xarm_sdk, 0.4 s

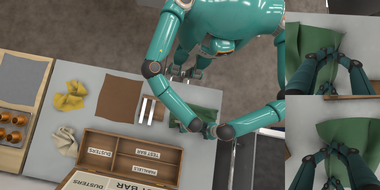R 543 -70 868, 0 1 -100, -100 0 0, 0, tips 0 -9 146, 12 4 148, -12 4 148. L 552 66 868, 1 0 -100, 100 0 1, 0, tips 0 8 146, 12 -4 147, -12 -5 147. Base. Camera 577 -295 1804, -16 -3 -99, -20 98 0
right.set_servo_cartesian([542.9, -70.5, 868.0, -179.8, 0.4, -90.1])
right.set_gripper_position(0)
right.move_thumb(0.0, -9.0, 146.2)
right.move_index(11.5, 3.6, 147.7)
right.move_middle(-11.5, 4.0, 147.7)
left.set_servo_cartesian([552.1, 66.4, 867.7, 179.3, -0.1, 89.8])
left.set_gripper_position(0)
left.move_thumb(0.0, 8.2, 146.2)
left.move_index(11.5, -4.2, 147.3)
left.move_middle(-11.5, -4.7, 147.3)
base.move(0.0, 0.0, 0.0)

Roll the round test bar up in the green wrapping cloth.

right.set_servo_cartesian([544.1, -71.6, 864.5, -180.0, 0.3, -90.1])
right.move_thumb(0.0, 19.9, 129.4)
right.move_index(11.5, -18.2, 134.9)
right.move_middle(-11.5, -17.7, 134.9)
left.set_servo_cartesian([553.1, 66.7, 863.8, 179.3, -0.2, 89.8])
left.move_thumb(0.0, -21.1, 128.8)
left.move_index(11.5, 15.5, 135.7)
left.move_middle(-11.5, 14.9, 135.8)
base.move(0.1, 0.0, 0.0)
